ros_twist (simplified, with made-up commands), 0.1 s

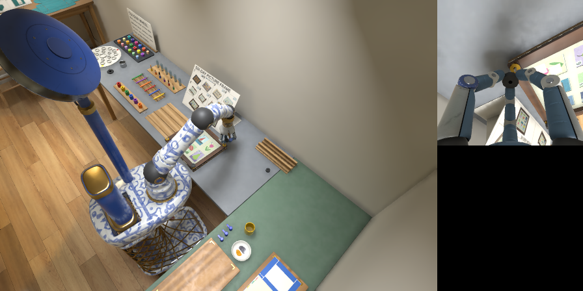R 544 100 917, 0 1 -100, -59 81 0, 23, tips 0 -19 146, 17 9 146, -17 10 146. Base. Camera -55 -665 2186, 34 48 -81, 82 -57 0

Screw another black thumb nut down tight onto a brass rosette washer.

twist: {linear: {x: -0.008, y: 0.020, z: -0.017}, angular: {x: 0.00, y: 0.00, z: 0.00}}
gripper: {position: 0.008}
thumb: {thumb_x: 0.000, thumb_y: 0.000, thumb_z: 0.000}
index: {index_x: 0.000, index_y: 0.000, index_z: 0.000}
middle: {middle_x: 0.000, middle_y: 0.000, middle_z: 0.000}
cmd_vel: {linear: {x: 0.000, y: 0.000}, angular: {z: 0.00}}
